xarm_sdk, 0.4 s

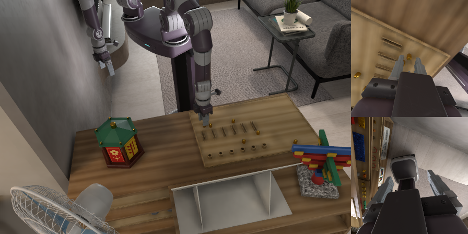R 329 -117 170, 0 -1 -100, 0 -100 1, 94. L 147 463 53, 0 -1 -100, -27 -96 1, 32. Base. Camera 769 1152 996, -40 -60 -70, -77 63 -10
right.set_servo_cartesian([328.7, -117.1, 170.1, 179.7, -0.1, 0.0])
right.set_gripper_position(850)
left.set_servo_cartesian([147.4, 463.0, 52.8, 179.3, -0.4, -15.9])
left.set_gripper_position(288)
base.move(0.0, 0.0, 0.0)

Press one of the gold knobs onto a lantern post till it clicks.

right.set_servo_cartesian([329.1, -117.3, 169.8, 179.7, -0.1, 0.0])
left.set_servo_cartesian([147.5, 465.4, 49.1, 179.7, -0.2, -16.0])
